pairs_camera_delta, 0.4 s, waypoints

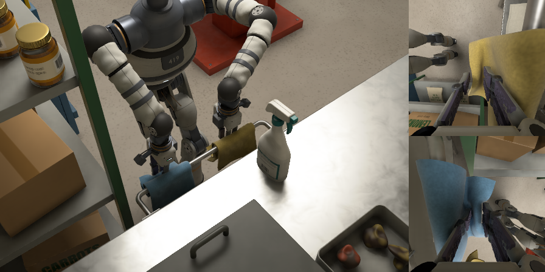R -130 115 1456, -5 63 77, -60 -64 48, 23. L 69 6 1566, -1 61 80, 60 64 -48, 28. Camera 2027, -3 -65 -76

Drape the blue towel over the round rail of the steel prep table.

R: position x=-13 y=-15 z=+9 rotation rx=+0.1 ry=+0.0 rz=+0.0 grip=+20 | L: position x=-12 y=-15 z=+9 rotation rx=+0.0 ry=-0.1 rz=-0.1 grip=+16
